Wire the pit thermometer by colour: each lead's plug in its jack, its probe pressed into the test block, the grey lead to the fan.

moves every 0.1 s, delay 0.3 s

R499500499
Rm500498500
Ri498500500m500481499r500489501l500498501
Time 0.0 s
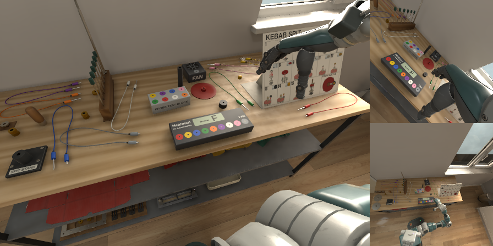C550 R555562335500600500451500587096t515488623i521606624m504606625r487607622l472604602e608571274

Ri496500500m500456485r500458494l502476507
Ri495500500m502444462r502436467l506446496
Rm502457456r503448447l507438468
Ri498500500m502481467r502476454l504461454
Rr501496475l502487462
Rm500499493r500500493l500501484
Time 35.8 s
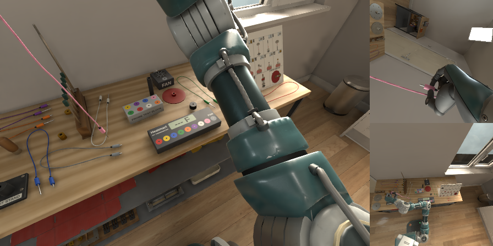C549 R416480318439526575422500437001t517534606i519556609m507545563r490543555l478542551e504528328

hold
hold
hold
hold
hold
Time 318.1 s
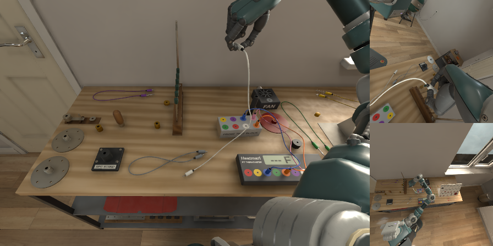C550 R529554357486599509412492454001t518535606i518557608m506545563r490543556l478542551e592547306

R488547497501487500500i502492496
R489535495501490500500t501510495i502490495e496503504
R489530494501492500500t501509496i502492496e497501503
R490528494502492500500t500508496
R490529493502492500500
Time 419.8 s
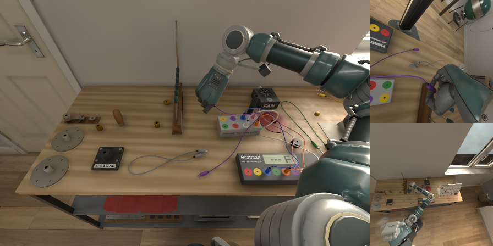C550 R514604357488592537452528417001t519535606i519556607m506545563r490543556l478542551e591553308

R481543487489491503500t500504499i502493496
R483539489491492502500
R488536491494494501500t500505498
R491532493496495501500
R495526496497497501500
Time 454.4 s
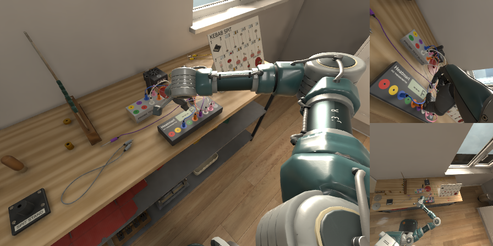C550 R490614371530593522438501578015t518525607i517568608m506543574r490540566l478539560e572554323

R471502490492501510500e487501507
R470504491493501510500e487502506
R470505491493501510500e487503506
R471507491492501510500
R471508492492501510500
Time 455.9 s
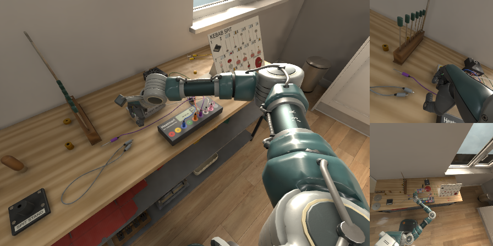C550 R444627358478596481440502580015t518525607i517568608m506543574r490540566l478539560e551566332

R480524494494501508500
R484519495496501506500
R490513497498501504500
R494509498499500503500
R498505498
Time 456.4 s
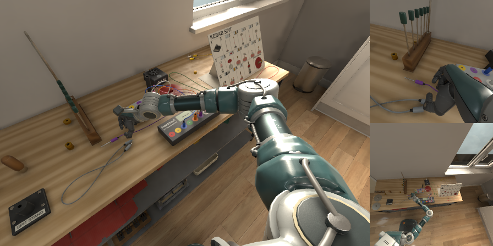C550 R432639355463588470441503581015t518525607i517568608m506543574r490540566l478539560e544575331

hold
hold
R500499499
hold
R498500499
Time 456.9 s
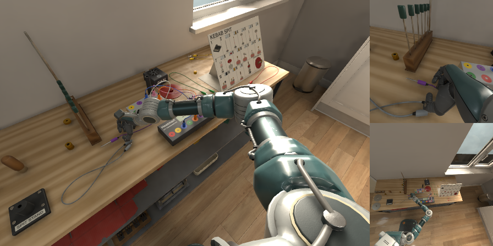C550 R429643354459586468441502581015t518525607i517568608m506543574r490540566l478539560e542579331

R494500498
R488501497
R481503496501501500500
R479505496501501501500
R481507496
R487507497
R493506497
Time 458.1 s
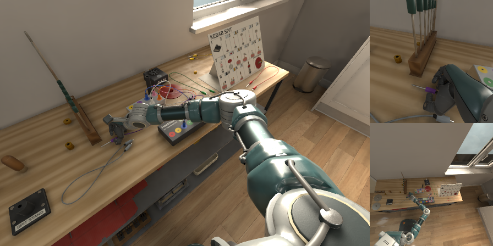C550 R419647353458586469442501581015t518525607i517568608m506543574r490540566l478539560e533583330

R499502499
R500504499501500500500
R500505498
R500505498
R500506498
R500506499
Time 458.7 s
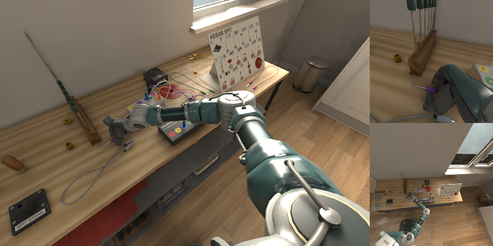C550 R419648353458586470442500581015t518525607i517568608m506543574r490540566l478539560e533584330

R500506499
R500505499e498500500
R500499498t499501500e499500500
hold
hold
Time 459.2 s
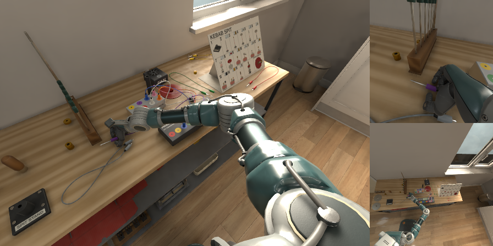C550 R419650354458586470442500581015t518525607i517568608m506543574r490540566l478539560e532586330

hold
hold
hold
R500500499
Rt500500499
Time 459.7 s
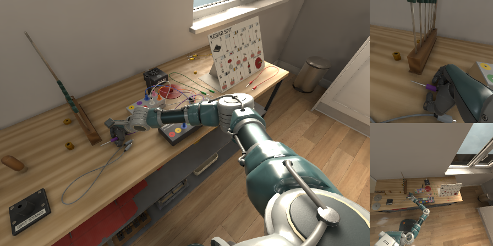C550 R419650353458586470442500581014t517526607i517568608m506543574r490540566l478539560e532586330

hold
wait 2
Rt500504500i500495500
Rt500504501
Ri500495500
Rt500502500i500495500
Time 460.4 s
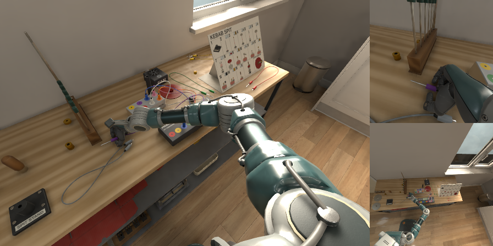C550 R419650353458586470442500581014t517526606i517568608m506543574r490540566l478539560e532586330

Rt500502500i500495500
R499501498t500502500i500495500
Rt500503500i500495500
R500500498t500503500i501495500
Ri500499500
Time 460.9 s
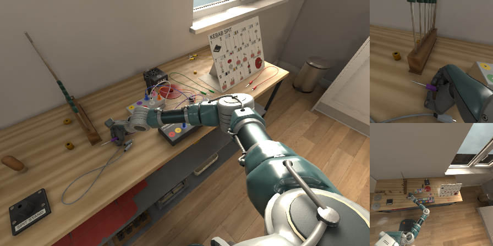C550 R419650353458586470442500581006t517531606i518561608m506543574r490540566l478539560e532586330

Rt501505498i501494497m500500499r500500499l501500499
Rt501511494i502489493m500500497r500500497l501500497
R500501499t502513493i503486492
Rt501509496i502491495m500500497r500500497
Rt500506497i501493497m500500497r500500497l501501497
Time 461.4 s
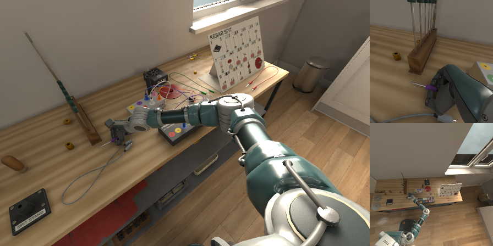C550 R419650353458586470442500581002t517533607i518557608m506543574r490540566l478539559e532586330

Rt500507497i501492497m500500497
Rt501509495i502491495m500500497r500500497
Rt501511495i502489494m500500497r500500497l500500498
Rt502514493i503487492m500500497l500500498
R500497499501500498500t501515492i502485491m500500497r500501497l500500498
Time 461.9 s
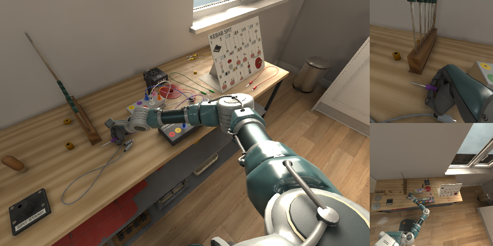C550 R419650353458586470442500581001t518534606i519556608m506543569r490540561l479540555e532586330

R501492499502499497500i503485491l500501498
R502485500504498495500t502514493i503487492m500501498
R505479501506497493500t501509495i501491495r500501499
R508474502508496490500t501507497i501493497l500501499
R511469504510495488500t501508496i501492496m500501499r499501499
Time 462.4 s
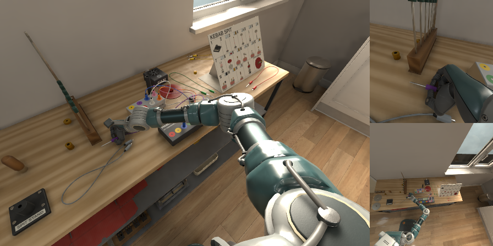C550 R420649353461587471441500581000t517534606i519556608m506543564r490541557l479540552e532584330

R514464508512494486500t501510495i502490495r499501499
R517460511513494484500t501511494i502489493r499502499e499464508
R520456515516493482500t502513493i503487492e499460507
R522454519518492481500t502514492i502486491e500459505
R524455524520492480500t502516491i503485490
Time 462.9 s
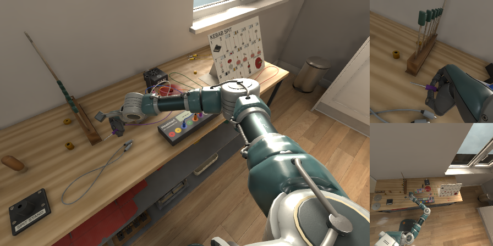C550 R426635357481597484435499576001t517534606i519556608m506545563r490542556l478542551e533570334

R523459528520492480500i503485491
R520466533521491480500t502514492i502487492
R515472537521491481500t502512493i502488493
R511480539521492483500t501508496i501492496
R508486540521493485500t501507496i501493496
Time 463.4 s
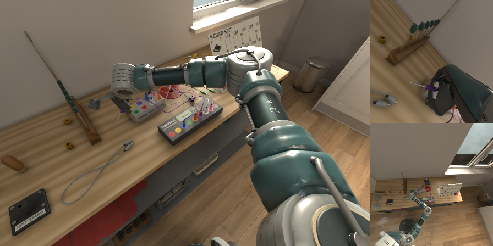C550 R439614370514598516425500567001t517534606i519555608m506545563r490543556l478542551e533553335

R506495537519493487500t501508496i501492496e487496500
R503501534517494489500t502510495i502490494e486500500
R500508530515495491500t501511494i502489493e486507500
R497514526513495492500t502513493i503487492e484512500
R497518521510496494500t502514492i501486491e485514500
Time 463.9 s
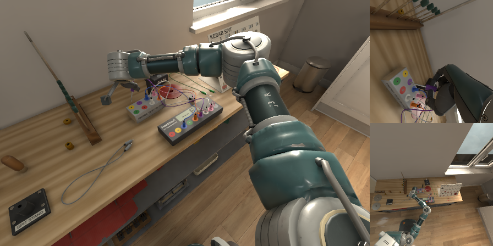C550 R445606389533581547418500557001t517534606i519556608m506545563r490543556l478542551e529549335

R497517516507497496500t502516491i501485491e489512499
R499517510504499498500t502512494i502489494e491512500
R500515505503499499500t501507497i501493497
R500512502
R500511500i499493496
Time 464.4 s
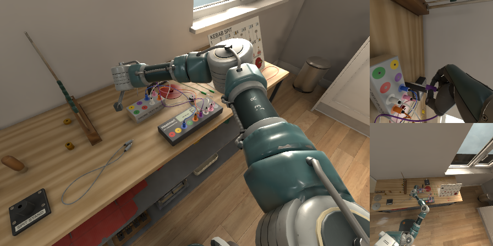C550 R444612403539566564414501551001t517534606i519555608m506545563r490543556l478542551e523553335

R500507500
R500505499
hold
hold
hold
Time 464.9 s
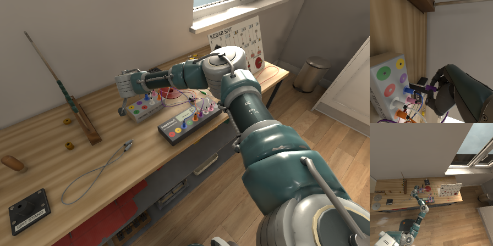C550 R444619405539564566414500550002t517534607i519556608m506545563r490543556l478542551e521557335

R500499498
R499500498
R498502497
R497503496
R497504496
R497504496
R497504496
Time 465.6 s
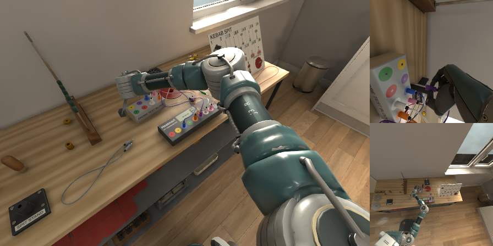C550 R444620405539564566414500550002t517534607i519556608m506545563r490543556l478542551e520558335

R497502496
R498502497
R499502497
R500503498
R500502498
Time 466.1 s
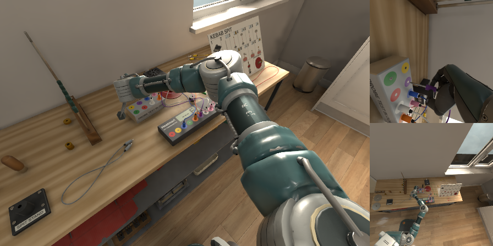C550 R443622404539564566414500550002t517534607i519556608m506545563r490543556l478542551e519559335

R500501498
R500501498
R500501498
R500501499
R500501498
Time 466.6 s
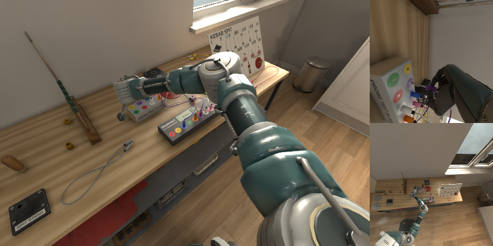C550 R443623403539564566414500550002t517534607i519556608m506545563r490543556l478542551e519560334

R499502498
R500499499t502510495i502491495
R500499499t502511494i502490494
hold
hold
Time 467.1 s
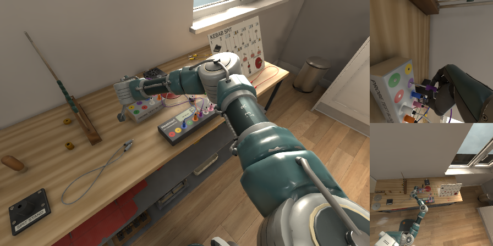C550 R442624403539564566414500550001t517534607i519556608m506545563r490543556l478542551e519560335

hold
hold
Rt501509496i502492496
R500498499t501507496i501493496
R500496500
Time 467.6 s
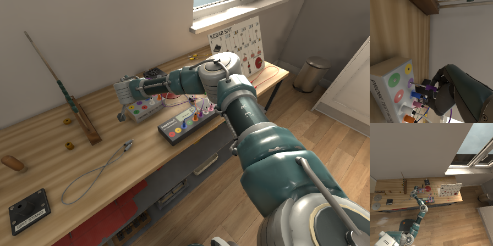C550 R443624403539564566414500550001t517534606i519556608m506545563r490543556l478542551e519560334

R500496502
R500498503
R500500502
R500501500
hold
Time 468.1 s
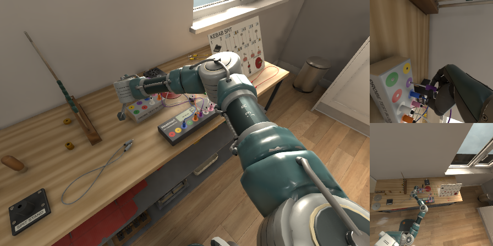C550 R443623404539564566414500550001t517534606i519556608m506545563r490543556l478542551e519560334

R500501498
R500501498
R500502497
hold
R500501498
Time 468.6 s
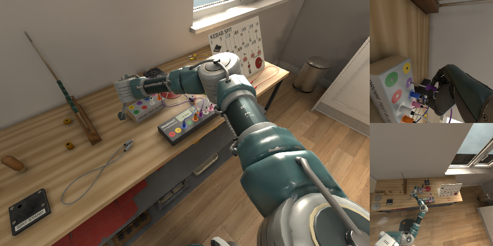C550 R443623405539564566414500550001t517534606i519556608m506545563r490543556l478542551e519560334

R500501499
R500502498
R500502498
R500502497
R500503498
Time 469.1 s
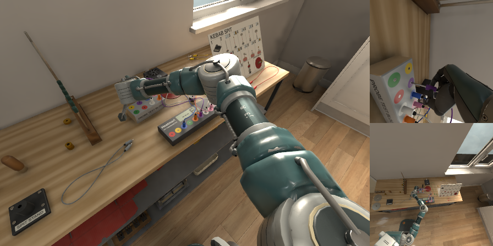C550 R443624404539564566414500550001t517534606i519556608m506545563r490543556l478542551e519561334

R499503497
R500499499t501508496i502491496
Rt501509495i502490495
hold
hold
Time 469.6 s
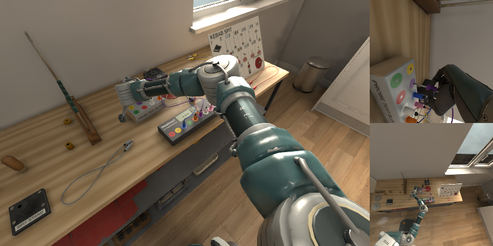C550 R443625404539564566414500550001t517534606i519556608m506545563r490543556l478542551e518562334

hold
hold
R499499498t501509496i502491495
R499499497t501511494i502488493
R499499495t501512494
R500499494t502514492i502486492
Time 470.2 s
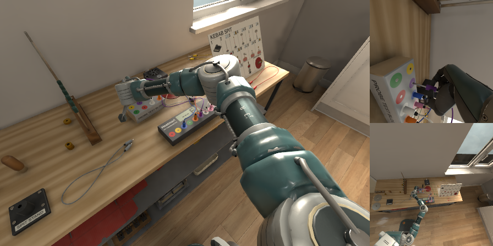C550 R443625404539564566414500550001t517534606i519556608m506545563r490543556l478542551e519562334

R500500493t502517490i500484489
R500499493t503519488i501481486
R499499493t503518489i504482487
R499499494t502514493i503485491m500500499
R499501494t503517491i503483489
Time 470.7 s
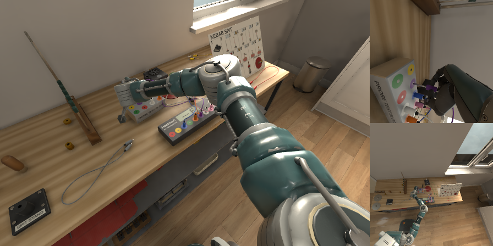C550 R443625402539564566414500550001t516535606i519556608m506545563r490543556l478542551e519562334

R500504495t503520489i504481487
R500508496t504522486i505478484m500500501
R500511497t504524483i505476481
R500512498t504526481i506474478
R500514498
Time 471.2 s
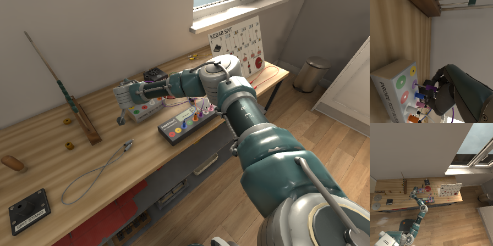C550 R442626400539564566414500550001t517535606i519556609m506545562r490543556l478542551e519562334

R500513498
R500512497
R500510498
R500507498
R501505498
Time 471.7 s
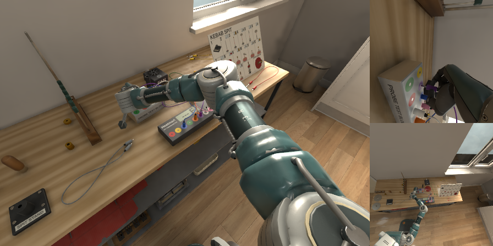C550 R442630401538564567414499550000t516536606i518557609m506545563r490543556l478542551e518565334

R501505498
R501506498
R500506497
R500506497
R501506498
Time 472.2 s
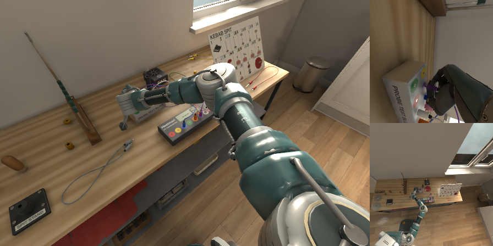C550 R442633401538564567414499550000t516536606i518557609m506545563r490543556l478542551e518567334

R501506498
R501506497
R500506497
R501507498
R501508498
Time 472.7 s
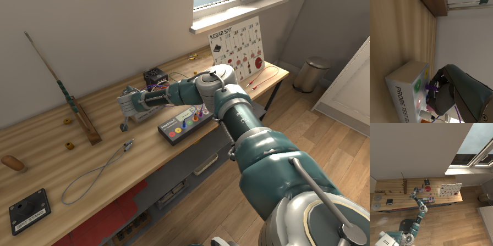C550 R442634401538564567414499550000t516536606i518557609m506545563r490543556l478542551e518568334

R501509498
R501510498
R501511498
R501512497
hold
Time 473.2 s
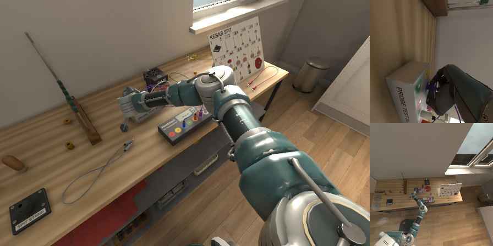C549 R442635401538564567414499550000t516536606i518557609m506545563r490543555l478542551e517568334

hold
hold
R500505498t505523484i506476481m500500501r500499501l500500501e498498500
R500500499t504512494i503488491m500499505r500498504e497495501
R500499499t502496499i500505497m500498508r500498508l501498505
Rt502491502i499511499m500499506r500499506l501497508
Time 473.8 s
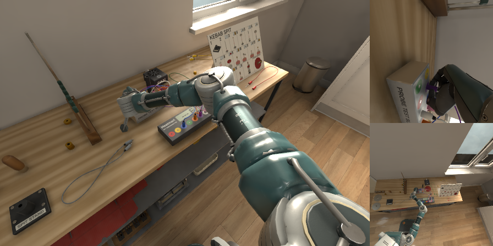C549 R442635401538564567414499551000t516536606i518557609m506545563r490543556l478542551e517568334

R500499498t501489502i499513500r500499505
R500497498i499509501m500500503r500500504
R500493498t500497499i500503500m500500505r500500504
R499488498i500499500r500500505
R499479497t500501499m500500502r500499504
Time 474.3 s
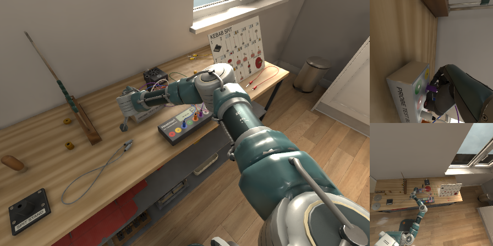C550 R442635400539564566414500550014t518526607i517568608m506544570r490541563l479539558e517567334

R500471495499500501500r500499501
R505464494496500503500r500500499
R512462493493500504500r500500498e522476504
R522460493488501506500
R531462492484501508500
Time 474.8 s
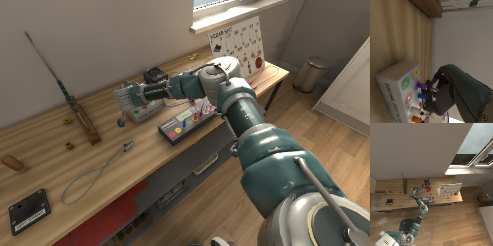C550 R442626399538565566414500550015t518525606i517568608m506543574r490540568l479539559e520563334

R543467492479501511500
R549473493477500513500
R545481494479500513500
R536487495482500511500
R530491495484501509500e530497491
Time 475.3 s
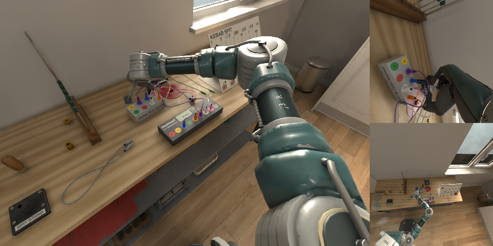C550 R457608395528584546414501551015t518526606i517568608m507543574r490540567l479539559e539551335

R529490496485501508500
R531490496486501508500
R532491496485500508500
R531491496485500508500
R531490496485500508500
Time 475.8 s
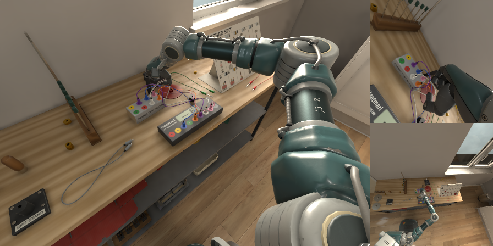C550 R474603392512597520414500551015t518526606i517568608m507543574r490540567l479539559e559549329

R537489495483500509500
R543487494480501511500
R541488495481501511500
R533490495484500509500
R521493496488500506500
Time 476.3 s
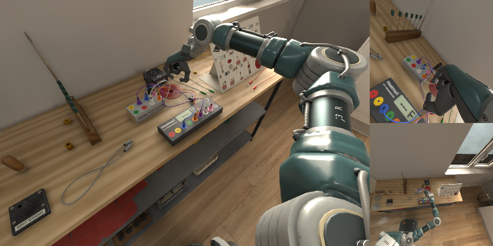C550 R493597389494599489414501551015t518526606i517568608m507543574r490540567l479539559e573552323

R513494497492500504500
R506497497
hold
hold
hold
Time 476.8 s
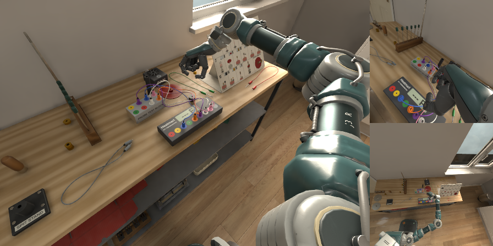C550 R503594387484594471414501551015t518526606i517568608m507543574r490540567l479539559e576554321

B500499500
B502495499
B504489497
B506482495
B508476493
B509470492
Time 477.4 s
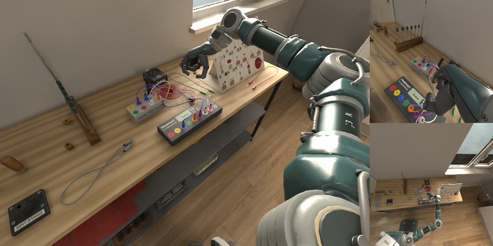C550 R503594387484594471414501551015t518526606i517568608m507543574r490540567l479539559e577554321

B511465491
B512461490
B514457489
B515453488
B516450488
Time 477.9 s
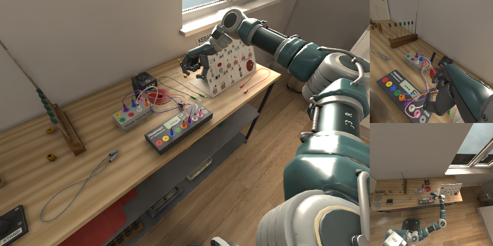C550 R503594387484594471414501551015t518526606i517568608m507543574r490540567l479539559e574554319

B517448487
B517447486
B517447486
B517447486
B517447486
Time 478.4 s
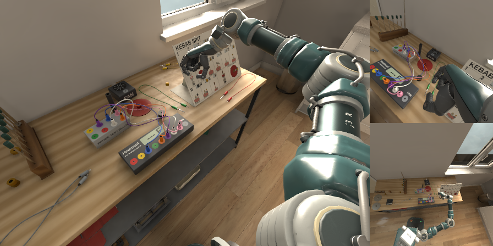C550 R503594387484594471414501551015t518526606i517568608m507543574r490540567l479539559e574554319

B516448487
B515451488
B515454488
B514458488
B512462490
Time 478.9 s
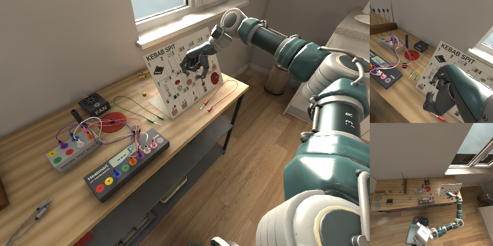C550 R503594387484594471414501551015t518526606i517568608m507543574r490540567l479539559e576554320

B510467492
B509472493
B508477494
B506483495
B504489497
